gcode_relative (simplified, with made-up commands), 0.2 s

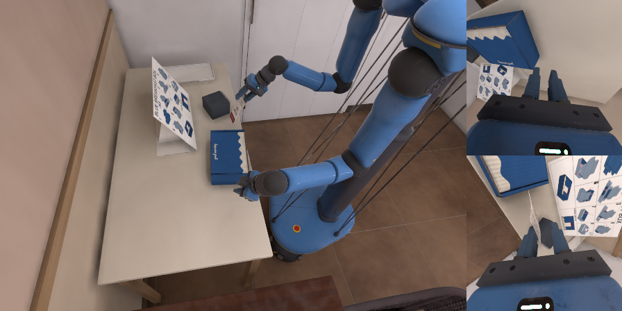R 478 -157 222, 60 2 -80, 79 9 60, 31. L 456 273 164, 46 -34 -82, 26 93 -24, 20. Base. Camera 463 743 1002, 3 -59 -80, -100 -8 3

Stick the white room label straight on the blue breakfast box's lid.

T1 G91 G1 X3.7 Y35.4 Z-5.4 A-2.7 B-3.2 C-2.2 S0.0
T2 G91 G1 X23.0 Y-39.0 Z-7.9 A4.9 B4.4 C-10.0 S0.4
